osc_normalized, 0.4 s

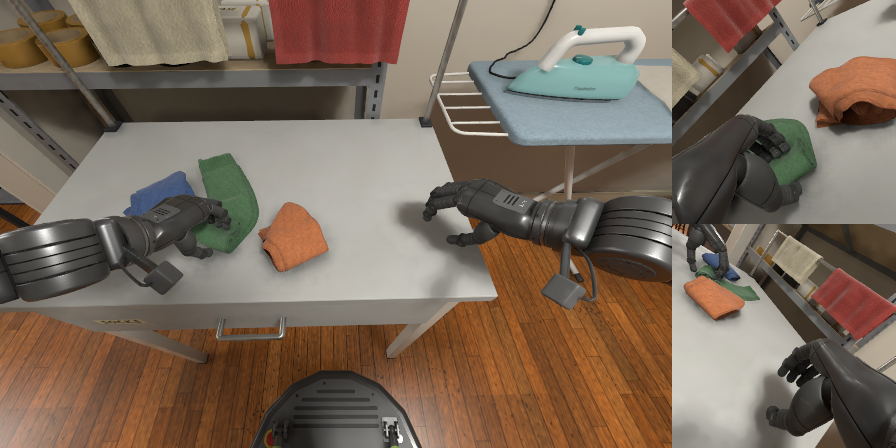R 408 -184 879, 28 27 -92, 65 65 39, 40, tips 15 19 125, 21 74 125, 4 75 125, -13 75 122, -27 77 109. L 409 222 841, 20 -7 -98, -91 35 -21, 41, tips 15 -19 124, 21 -75 125, 4 -75 125, -13 -75 121, -27 -78 109. Base. Head 0 46. Camera 151 0 1254, 57 0 -82, 0 -100 0

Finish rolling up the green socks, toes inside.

[0.000, 0.000, 0.000, 0.000, 0.000, 0.000, 0.16, 0.000, 0.000, 0.000, 0.000, 0.000, 0.000, 0.000, 0.000, 0.000, 0.000, 0.000, 0.000, 0.000, 0.000, 0.000, 0.022, -0.008, 0.001, 0.000, 0.000, 0.000, 0.41, -0.001, -0.046, 0.000, 0.000, 0.036, 0.000, 0.000, 0.041, -0.001, -0.001, 0.042, 0.001, -0.001, 0.052, 0.000, 0.000, 0.000, 0.000, 0.000, 0.000]
